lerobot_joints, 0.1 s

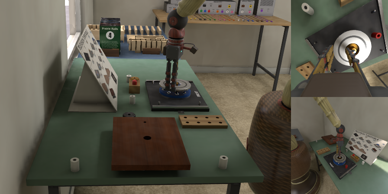R joints 17 11 34 97 -3 37 -10, 534 -159 77, 1 -4 -100, -7 -100 4, 44. Torso joints 181. Base. Camera 302 1187 577, 23 -89 -38, -96 -27 4
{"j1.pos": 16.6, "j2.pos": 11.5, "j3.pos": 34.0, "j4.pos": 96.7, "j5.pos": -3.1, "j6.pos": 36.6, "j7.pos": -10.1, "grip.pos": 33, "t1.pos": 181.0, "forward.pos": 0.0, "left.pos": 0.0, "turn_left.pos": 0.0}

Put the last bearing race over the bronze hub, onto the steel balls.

{"j1.pos": 16.7, "j2.pos": 11.9, "j3.pos": 34.5, "j4.pos": 96.8, "j5.pos": -3.5, "j6.pos": 35.5, "j7.pos": -9.8, "grip.pos": 27, "t1.pos": 181.1, "forward.pos": 0.0, "left.pos": 0.0, "turn_left.pos": 0.0}
